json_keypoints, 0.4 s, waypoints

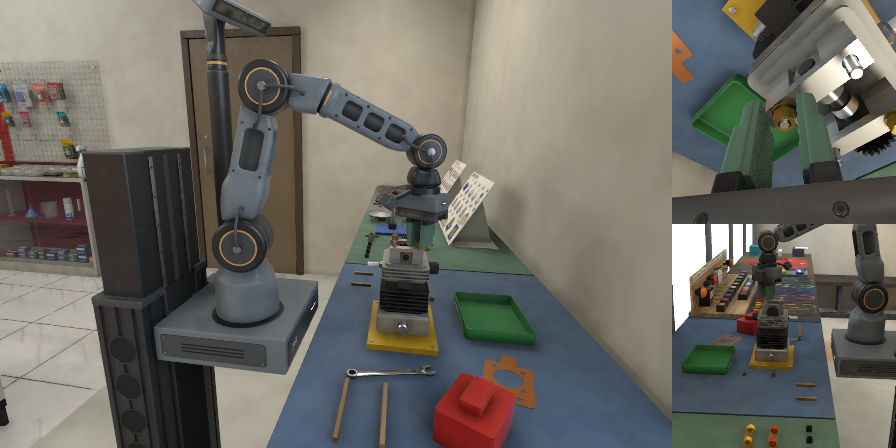R 432 62 229, 0 -1 -100, -83 55 -1, 20. Base. Camera 382 -715 456, -16 96 -25, 99 17 1
{"arm": {"points": [432.2, 63.6, 348.9, 449.0, 51.3, 229.1, 415.6, 73.6, 228.8]}, "base": [0.0, 0.0, 0.000]}

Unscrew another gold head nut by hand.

{"arm": {"points": [432.3, 64.4, 349.1, 440.6, 57.7, 229.2, 423.9, 68.7, 229.1]}}
